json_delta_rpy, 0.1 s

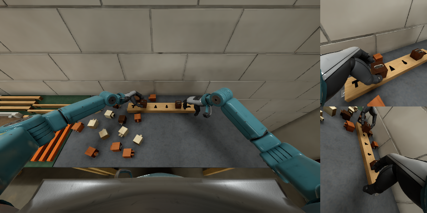R 483 -186 106, 1 -4 -100, 73 68 -2, 59, tips 15 10 125, 21 84 125, 4 84 125. L 557 119 93, -6 -61 -79, -100 9 1, 34, tips 16 -22 124, 21 -71 125, 4 -71 125. Base. Camera 107 0 640, 61 0 -79, 0 -100 0

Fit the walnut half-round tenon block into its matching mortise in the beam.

{"left": {"position": {"x": 4.7, "y": 1.0, "z": -3.9}, "rotation": {"roll": -0.3, "pitch": 0.1, "yaw": 1.0}, "grip": 0.21}}
